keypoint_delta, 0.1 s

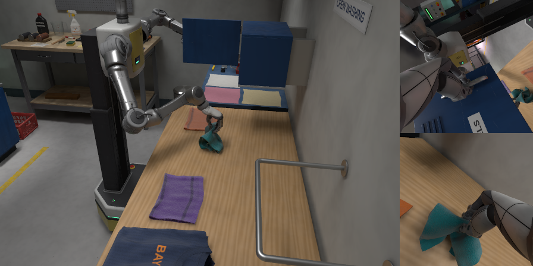R 89 841 1468, 0 100 0, 99 0 -14, 4, tips 16 33 135, 25 52 135, 10 56 138, -11 52 132. L -55 542 2018, 27 26 -93, 96 0 28, 0, tips 18 -46 133, 25 -53 135, 6 -49 133, -12 -51 131. Base. Camera 1749, 0 51 86, 100 -1 0

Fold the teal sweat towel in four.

R500499500504500499495500501t505539483i494481490m496485492r500499500 L498500501505500502496500499t515467482i494523488m500504497r500500500 B500500500
